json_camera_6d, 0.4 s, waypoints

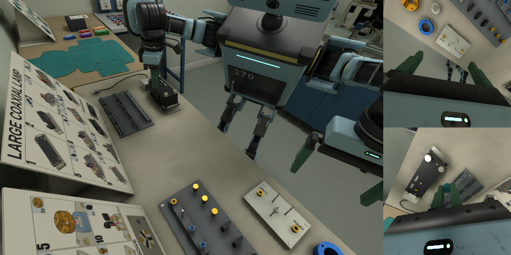R -129 -162 667, -8 71 70, -2 70 -72, 16. L 257 100 347, -5 71 70, -85 -40 34, 110. Base. Camera 1349, 6 -71 -70
{"right": {"position": [-0.129, -0.162, 0.667], "rotation": [0.997, 0.066, 0.040, -0.017, 0.698, -0.716], "gripper": 0.016}, "left": {"position": [0.257, 0.100, 0.347], "rotation": [-0.522, 0.577, -0.628, -0.851, -0.399, 0.341], "gripper": 0.110}, "base": [0.000, 0.000, 0.000]}

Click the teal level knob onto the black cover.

{"right": {"position": [-0.122, -0.203, 0.740], "rotation": [0.998, 0.049, 0.047, -0.001, 0.703, -0.711], "gripper": 0.000}, "left": {"position": [0.257, 0.101, 0.347], "rotation": [-0.522, 0.578, -0.627, -0.851, -0.402, 0.338], "gripper": 0.110}, "base": [0.000, 0.000, 0.000]}
